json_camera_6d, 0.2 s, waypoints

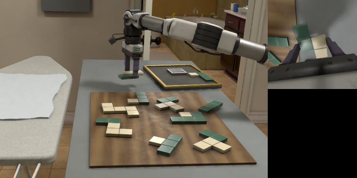R -11 -74 1527, -4 95 31, -40 -30 87, 78. Base. Camera 495, 4 -95 -32
{"arm": {"position": [-0.011, -0.074, 1.527], "rotation": [-0.918, 0.089, -0.387, -0.396, -0.305, 0.866], "gripper": 0.078}, "base": [0.000, 0.000, 0.000]}

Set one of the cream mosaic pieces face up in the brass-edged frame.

{"arm": {"position": [0.002, -0.083, 1.553], "rotation": [-0.970, 0.037, -0.239, -0.239, -0.316, 0.918], "gripper": 0.065}, "base": [0.000, 0.000, 0.000]}
